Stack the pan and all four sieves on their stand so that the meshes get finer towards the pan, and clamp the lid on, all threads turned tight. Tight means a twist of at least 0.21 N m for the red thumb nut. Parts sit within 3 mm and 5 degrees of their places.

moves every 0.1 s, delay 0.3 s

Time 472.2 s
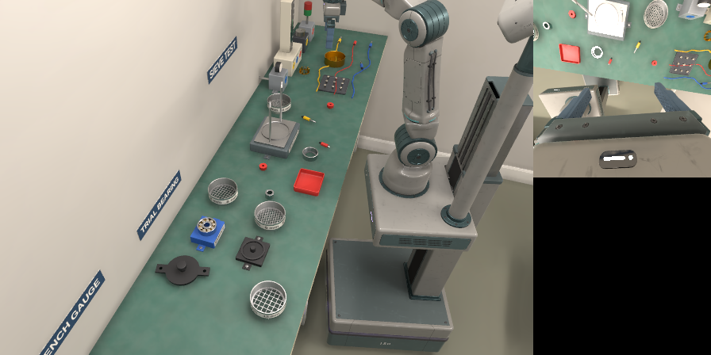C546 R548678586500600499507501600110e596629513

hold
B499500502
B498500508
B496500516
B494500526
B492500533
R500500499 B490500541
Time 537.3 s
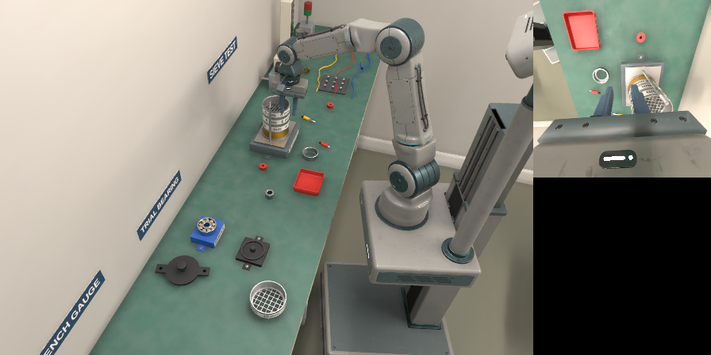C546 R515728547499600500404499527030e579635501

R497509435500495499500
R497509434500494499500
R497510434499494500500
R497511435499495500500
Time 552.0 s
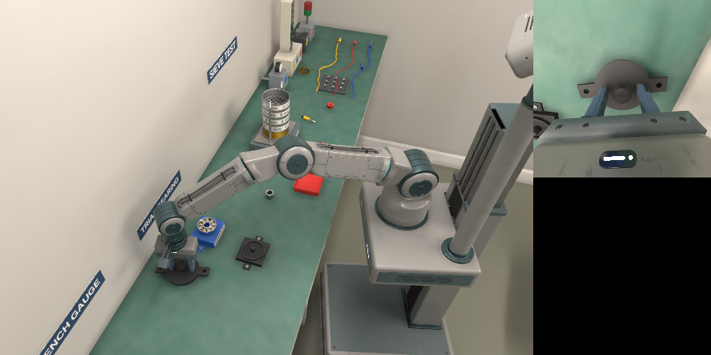C546 R434776427500600500400500508050e512693458

R500499500500500500460
R500499500500500500460
R500499500500500500490
R500499500500500500490
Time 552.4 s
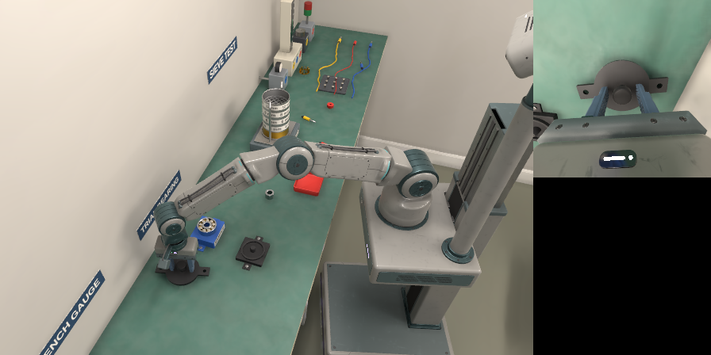C546 R434777427500600500400500508032e512693458

R500500500500500500490
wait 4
R500490500
R501479502
R504468508499502500500
R508464517499505500500
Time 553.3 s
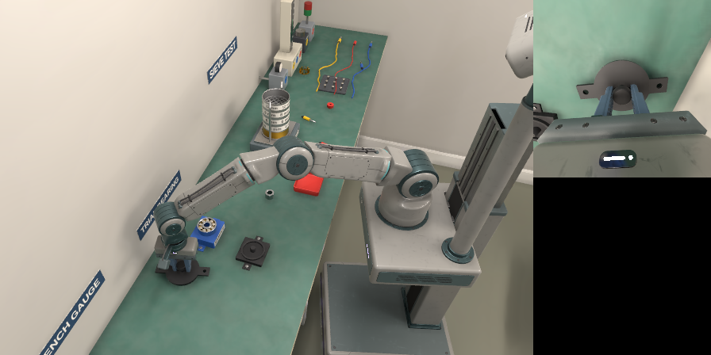C546 R434777427500600500400500508028e512694458

R515461532500509500500e516458526
R521462544500512500500
R524464552500515500500
R526467554500518500500
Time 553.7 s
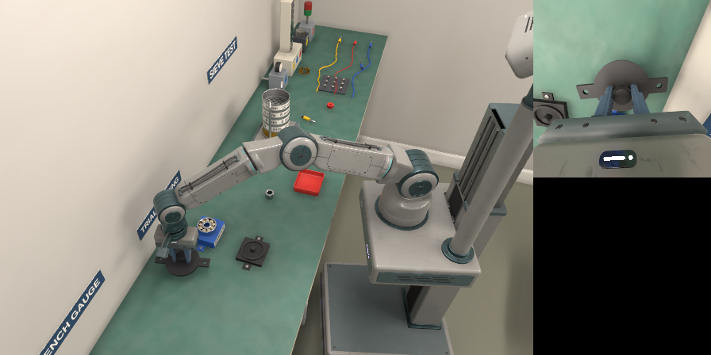C546 R435765431500600500401500512028e515685461

R526470554500519499500
R526471555500519499500
R526473556500519499500
R527474557500519500500
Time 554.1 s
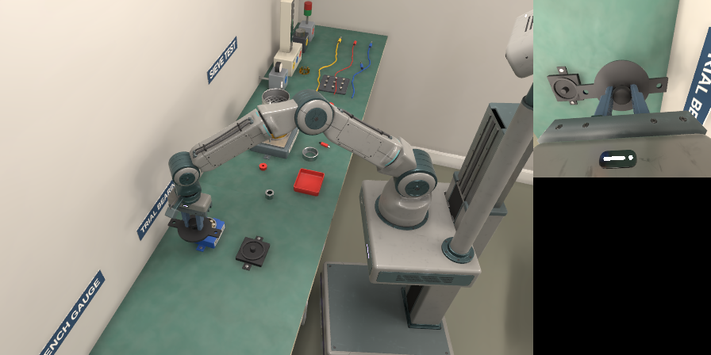C546 R445751451499600500405499532028e526665474

R527474557500519500500
R527475557500519499500
R526475556500519499500
R527476557501519499500
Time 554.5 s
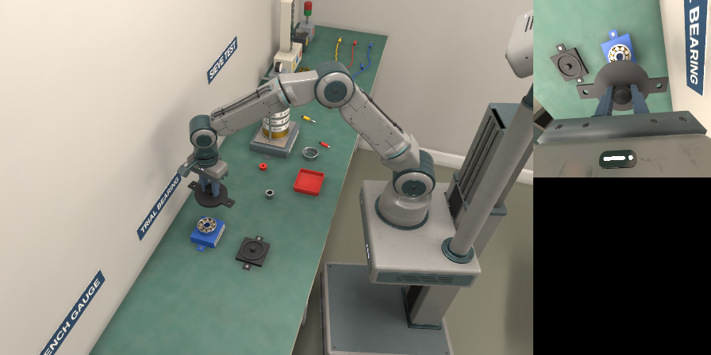C546 R456739474499600500418500557028e539652483

R527476557501519500500
R527477558500519500500
R527477558500519500500
R527478558500519500500
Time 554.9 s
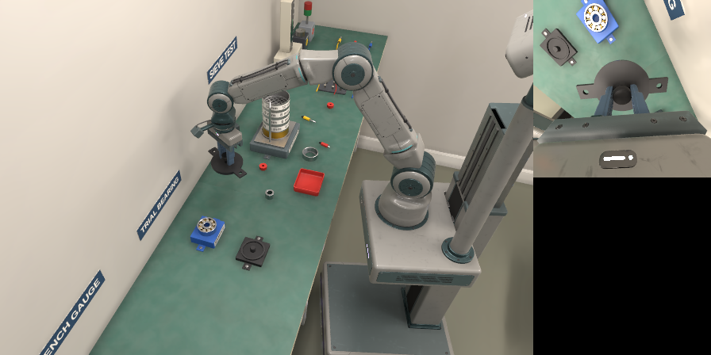C546 R469728501500600500440500580028e553643490

R527479557500520500500
R527481558500520499500
R527482559500519499500
R528484559501519500500
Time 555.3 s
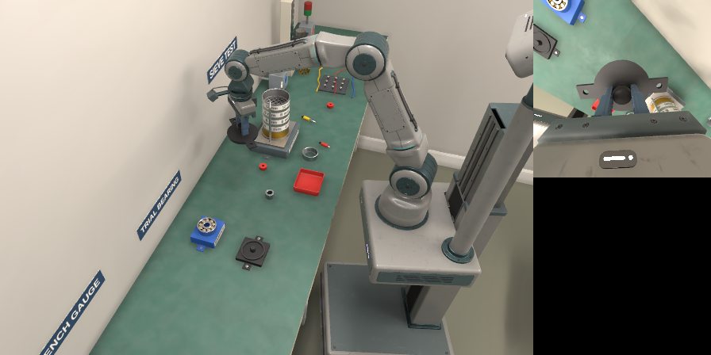C546 R479720522499600500461500592028e560640494

R529486560501519500500
R529489559500519500500
R526496554500519500500
R522503547500519500500
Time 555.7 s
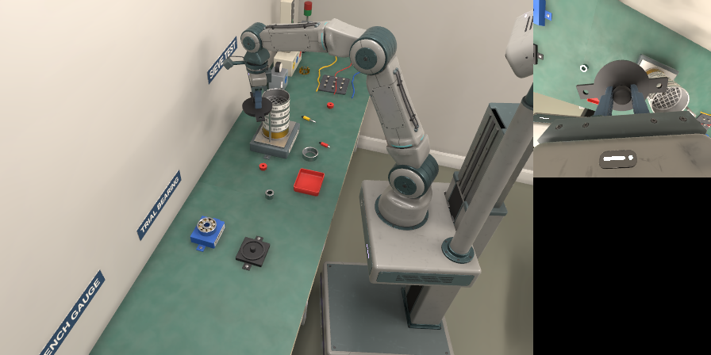C546 R490712546500600500488500599028e564640500

R517510536500517500500
R512516526500514500500
R507517514501510500500
R503513505501507500500
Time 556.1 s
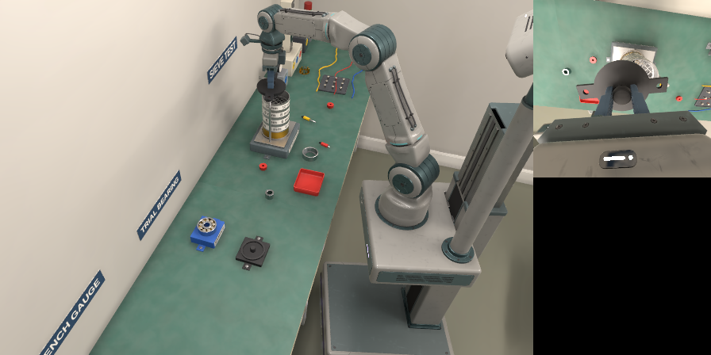C546 R501710568500600500516500599028e564643508

R500507501
hold
hold
R500500499
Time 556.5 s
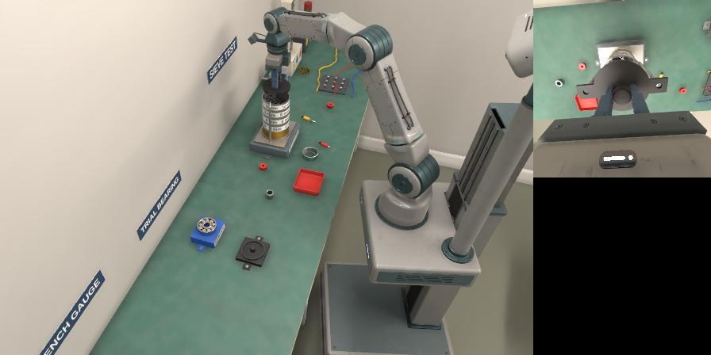C546 R505716576500600500532500595028e563645511

hold
R500502500500501500500
R500504500
R500506500
R500506500
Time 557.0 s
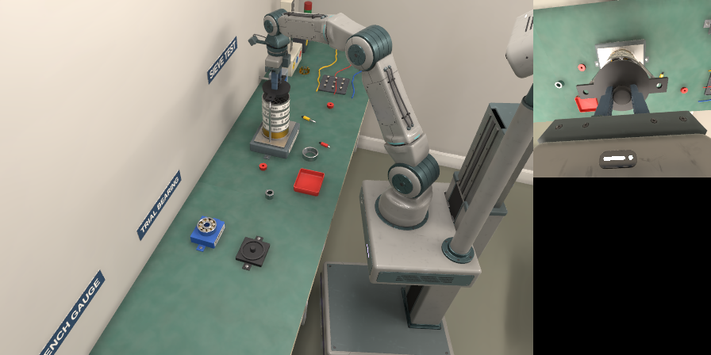C546 R505717576500600501533500595028e563645511

R500505500
R500505500
R500505500
R500505500
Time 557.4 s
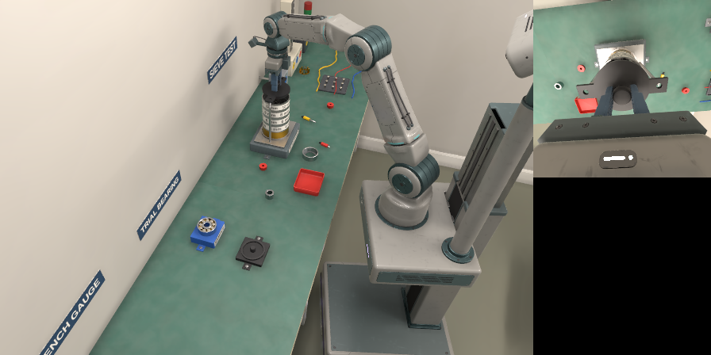C546 R505719576500600501534500594028e563645511

R500505500
R500506500
R500506500
R500505500
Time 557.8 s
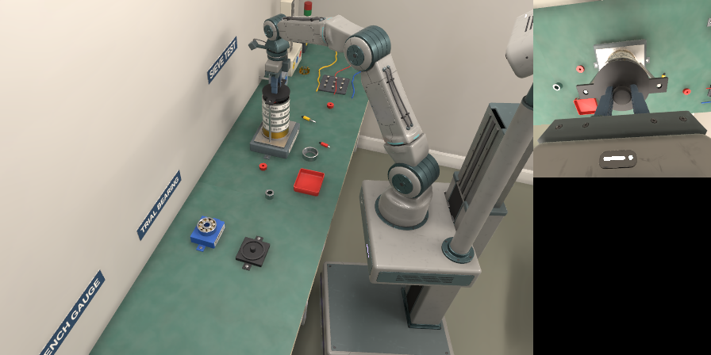C546 R505722576500600501534500594028e562646512

R500504500
R500505500
R500505499
R500505499
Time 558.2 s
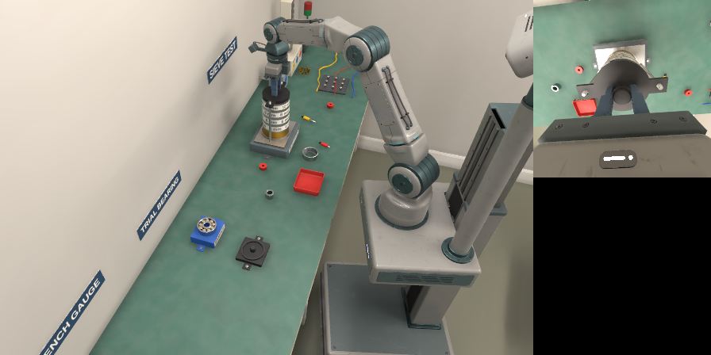C546 R505724576500600500534500594028e562646512

hold
R500500500
hold
hold
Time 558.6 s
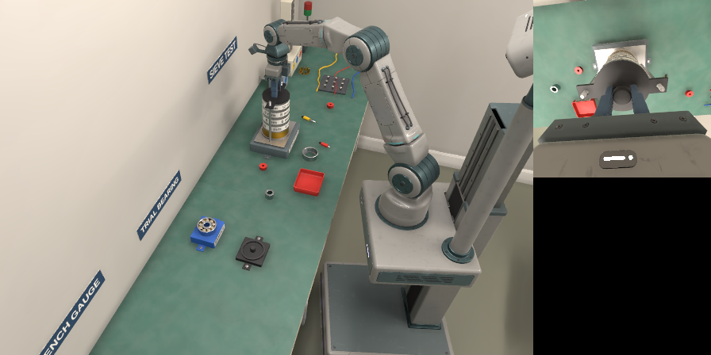C546 R505726576499600501534500594028e562646512

hold
hold
hold
R500500500500500500518
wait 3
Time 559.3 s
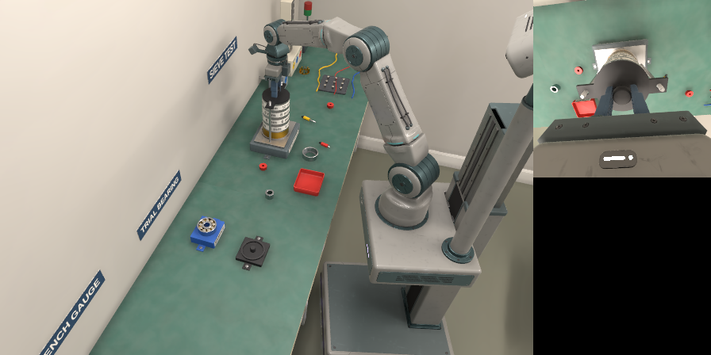C546 R505726576500600500534500594028e562646512

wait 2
R500491500
R501480500500500500504
R503468502500498500500
R508464506500495499500
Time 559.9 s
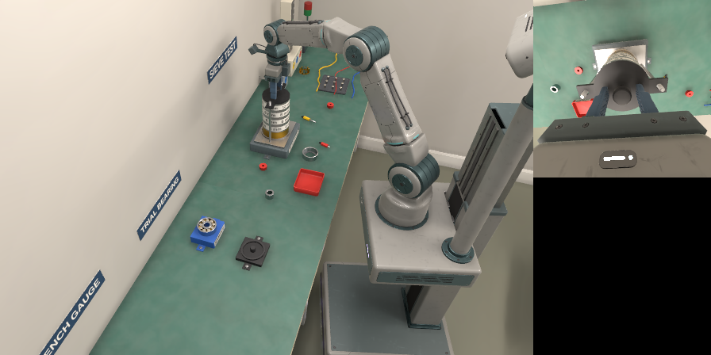C546 R505726576500600500534500594046e562646512

R522475520500492499500
R537492534500489500500
R545511542499486500500
R544524541500483500500
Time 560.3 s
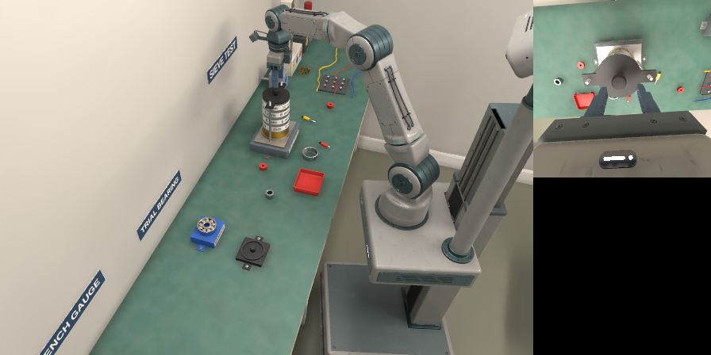C546 R507713578500600501529499596050e564645511

R542532538500482500500
R541534537500482500500
R541537537500482499500
R539539536501482499500
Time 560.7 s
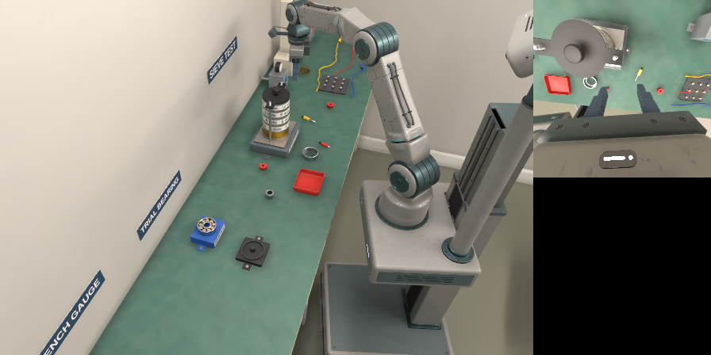C546 R525718594500600500508500600050e569646519

R538539535501482500500
R538540534500482500500
R537542534500482500500
R535543532500482500500
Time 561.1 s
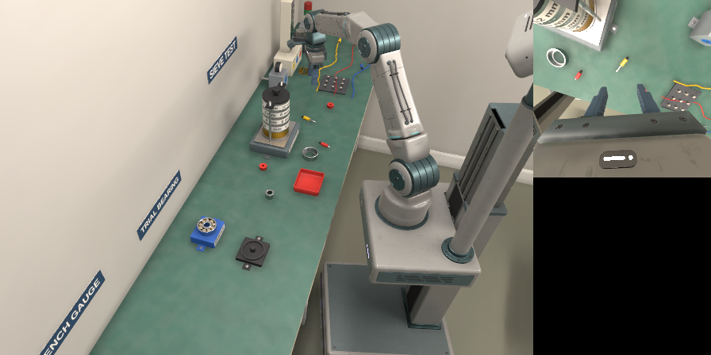C546 R542734609500600500482500598050e574652530

R531541528501482500500
R525538523501482500500
R518533517501484500500
R513529511500487500500
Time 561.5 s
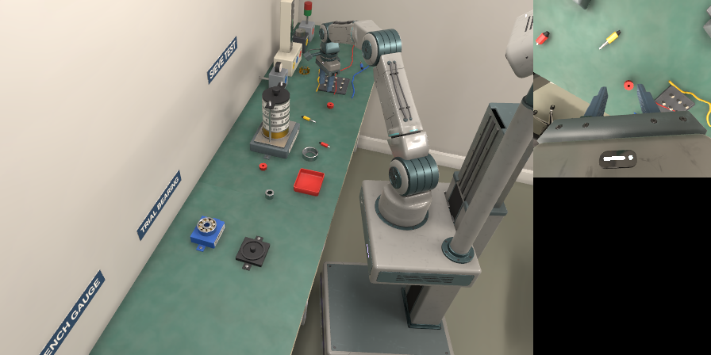C546 R557752623500600499457501590050e581662543

R507522506500490500500
R503515503500493500500
R500507501
R500503500
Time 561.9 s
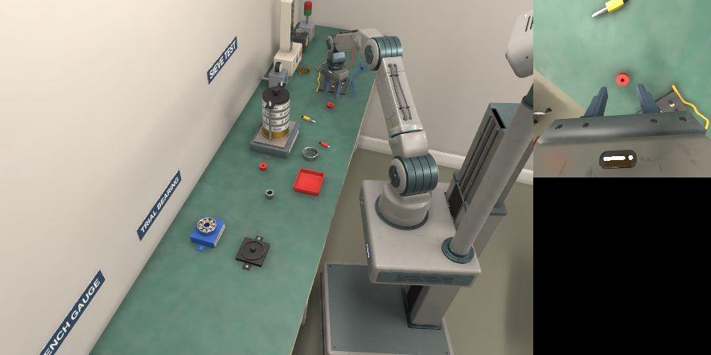C546 R564765629500600500438500579050e585672551

hold
hold
R499504499
R499510499
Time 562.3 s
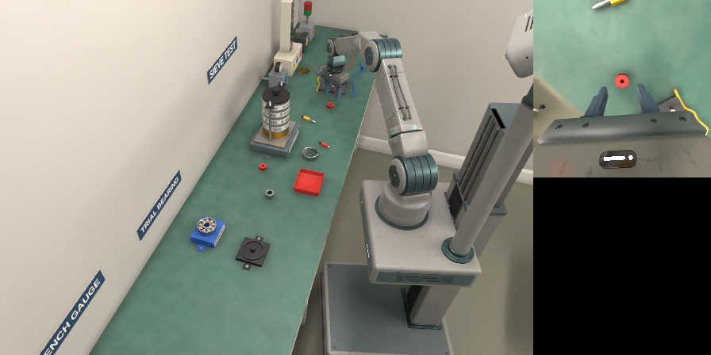C546 R564768630500600500435500576050e586674553

R499518499
R499522499
R499522499
R500517500
R500510501
